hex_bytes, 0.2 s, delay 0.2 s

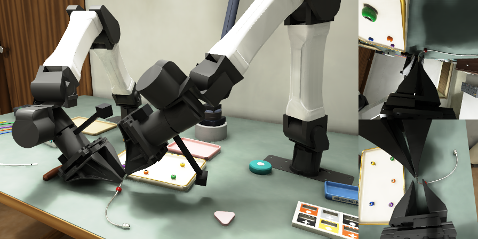R -121 286 539, 63 74 -21, -33 1 -94, 20. L -97 270 530, -77 57 28, -30 6 -95, 2. Camera 319, 0 29 96, 100 0 0

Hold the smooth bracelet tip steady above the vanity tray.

8007FB7FF800800800DF1800800800800800800FFF
